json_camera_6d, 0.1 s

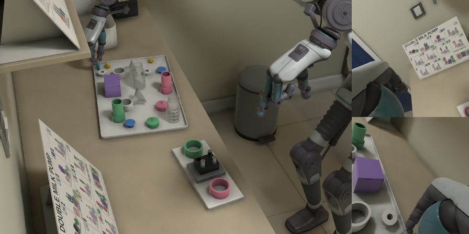R -313 -230 2109, 2 77 64, -57 53 -62, 2, tips 22 42 154, 24 73 156, 8 55 93. L 260 -35 1296, 1 77 63, 87 -32 38, 83, tips 22 14 152, 22 -126 154, 8 -54 93. Base. Camera 1213, -1 -77 -64
{"right": {"position": [-0.313, -0.230, 2.109], "rotation": [0.819, 0.352, -0.454, -0.574, 0.531, -0.623], "gripper": 0.002, "thumb": [0.022, 0.042, 0.154], "index": [0.024, 0.073, 0.156], "middle": [0.008, 0.055, 0.093]}, "left": {"position": [0.260, -0.035, 1.296], "rotation": [-0.500, -0.546, 0.672, 0.866, -0.324, 0.381], "gripper": 0.083, "thumb": [0.022, 0.014, 0.152], "index": [0.022, -0.126, 0.154], "middle": [0.008, -0.054, 0.093]}, "base": [0.000, 0.000, 0.000]}

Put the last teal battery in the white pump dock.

{"right": {"position": [-0.313, -0.230, 2.108], "rotation": [0.819, 0.352, -0.454, -0.574, 0.531, -0.623], "gripper": 0.000, "thumb": [0.022, 0.047, 0.152], "index": [0.025, 0.067, 0.154], "middle": [0.009, 0.054, 0.092]}, "left": {"position": [0.260, -0.035, 1.297], "rotation": [-0.500, -0.546, 0.672, 0.866, -0.324, 0.381], "gripper": 0.083, "thumb": [0.022, 0.014, 0.152], "index": [0.022, -0.130, 0.153], "middle": [0.008, -0.054, 0.093]}, "base": [0.000, 0.000, 0.000]}
